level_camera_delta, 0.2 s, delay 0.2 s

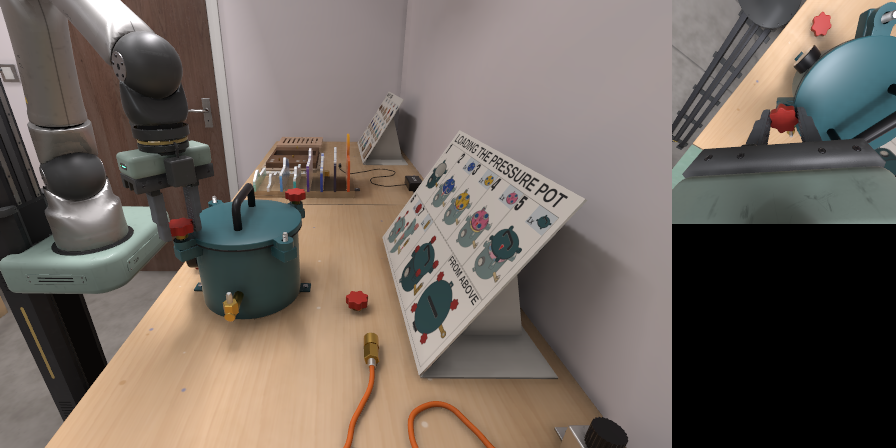R -235 229 482, -1 100 1, 65 0 76, 37. Base. Camera 396, 0 42 91, 100 -1 0

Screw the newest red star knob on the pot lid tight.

R500499499499608501494
